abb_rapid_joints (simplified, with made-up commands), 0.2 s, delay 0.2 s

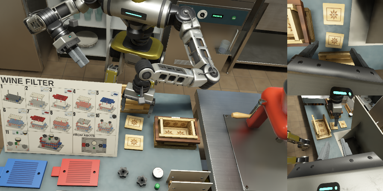R joints 45 51 -25 124 -84 77 -45, 401 -116 223, 23 75 -62, 92 4 39, 36. L joints 67 34 -64 106 -114 102 64, 459 131 85, 16 -1 -99, 2 -100 1, 102. Torso joints 404. Base. Camera 1053 222 883, -65 -8 -76, -25 96 12
T_ROB_R: MoveAbsJ [45.5,51.5,-24.8,124.0,-84.3,76.6,-45.5], v10, fine, tool0;
T_ROB_R: g_MoveTo 35.7;
T_ROB_L: MoveAbsJ [66.7,34.3,-63.8,105.5,-114.0,101.9,63.7], v10, fine, tool0;
T_ROB_L: g_MoveTo 101.6;
Set_torso [403.9];
Set_base [0.0,0.0,0.0];

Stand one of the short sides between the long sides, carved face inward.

T_ROB_L: MoveAbsJ [66.2,32.8,-64.4,102.7,-115.1,102.7,68.0], v60, fine, tool0;
Set_base [-0.1,0.0,0.0];
